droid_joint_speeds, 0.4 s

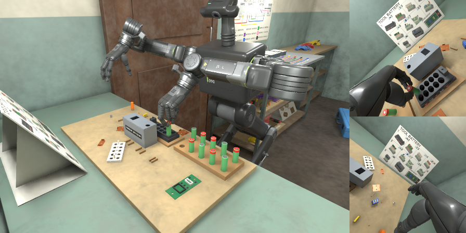R joints 122 64 -85 117 -99 86 -128, 488 -269 211, 0 0 -100, 100 0 0, 96, tips 15 -12 123, 21 106 124, 4 106 125, -13 107 122, -28 104 102. L joints 110 35 -91 121 63 -82 80, 483 64 103, 1 -1 -100, -99 14 -1, 11, tips 15 -34 124, 23 -60 125, 6 -59 125, -10 -43 56, -22 -42 51. Torso joints 176. Base. Camera 952 608 468, -61 -67 -43, -74 68 -1

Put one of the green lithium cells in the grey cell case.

[0.00, 0.00, 0.00, 0.00, 0.00, 0.00, 0.00, 0.00, 0.000, 0.000, 0.000, 0.000, 0.000, 0.000, 0.000, 0.000, 0.000, 0.000, 0.000, 0.000, 0.000, 0.000, 0.000, -0.05, -0.01, -0.03, 0.01, -0.06, 0.01, 0.03, 1.00, 0.000, -0.003, 0.000, 0.000, 0.000, 0.000, 0.000, 0.000, 0.000, 0.000, 0.000, 0.000, 0.000, 0.000, 0.000, 0.000, 0.000, 0.000, 0.000]
